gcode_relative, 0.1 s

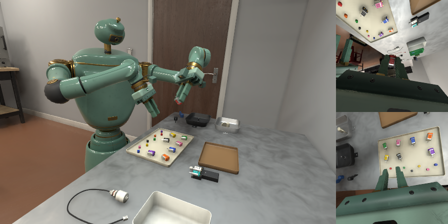R 564 91 121, 32 41 -86, 62 -77 -14, 22. L 694 125 212, 28 -62 -73, 94 5 33, 19. Camera 1206 -244 358, -81 51 -30, 52 85 4

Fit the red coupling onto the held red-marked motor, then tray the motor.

T1 G91 G1 X-1.6 Y8.8 Z-10.6 A-3.6 B1.4 C0.8 S21.8
T2 G91 G1 X3.0 Y11.6 Z4.0 A0.1 B-0.6 C2.1 S0.0
